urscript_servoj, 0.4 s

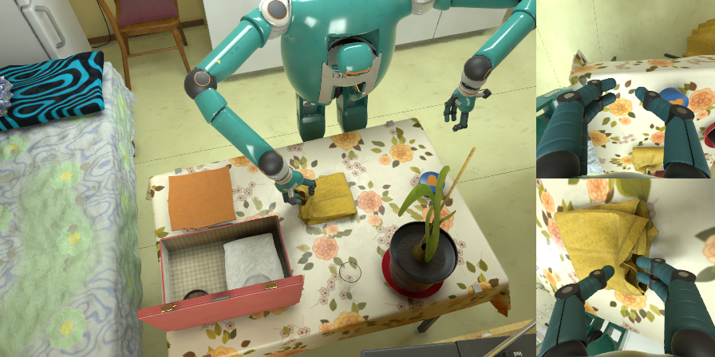R joints 70 69 -85 95 -71 48 -62, 449 -230 55, 1 42 -91, 0 -91 -42, 30, tips 0 -24 145, 12 23 147, -12 23 146. L joints 69 88 -73 130 85 -73 -124, 332 303 146, 2 0 -100, 100 -5 2, 26, tips 0 22 145, 12 -21 146, -12 -21 147. Torso joints 486. Base. Camera 1165 -416 1290, -55 6 -84, 18 98 -5
servoj([1.2151, 1.2058, -1.4783, 1.6588, -1.2417, 0.8397, -1.0771]) # right
rq_move(195) # right
set_thumb([0.000, -0.024, 0.145]) # right
set_index([0.012, 0.023, 0.147]) # right
set_middle([-0.012, 0.023, 0.146]) # right
servoj([1.2009, 1.5359, -1.2655, 2.2713, 1.4868, -1.2805, -2.1595]) # left
rq_move(203) # left
set_thumb([0.000, 0.022, 0.145]) # left
set_index([0.012, -0.021, 0.146]) # left
set_middle([-0.012, -0.021, 0.147]) # left
set_torso([0.486])
set_base([0.000, 0.000, 0.0000])

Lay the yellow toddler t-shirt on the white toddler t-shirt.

servoj([1.2671, 1.2119, -1.5256, 1.6797, -1.3420, 0.8806, -0.9814]) # right
set_middle([-0.012, 0.022, 0.146]) # right
set_index([0.012, -0.022, 0.146]) # left
set_middle([-0.012, -0.022, 0.147]) # left
